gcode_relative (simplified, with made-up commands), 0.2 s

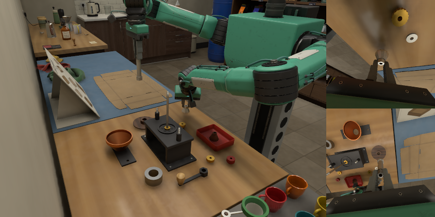R 596 -203 316, 0 1 -100, -8 -100 -1, 14. L 389 -137 66, -30 -40 -87, 80 -60 1, 15. Base. Camera 1009 592 568, -49 -73 -48, -83 55 1

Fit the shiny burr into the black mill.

T1 G91 G1 X-0.2 Y-0.4 Z0.0 A0.0 B0.0 C0.0 S0.0
T2 G91 G1 X28.4 Y21.6 Z41.9 A0.0 B-0.1 C0.6 S0.3
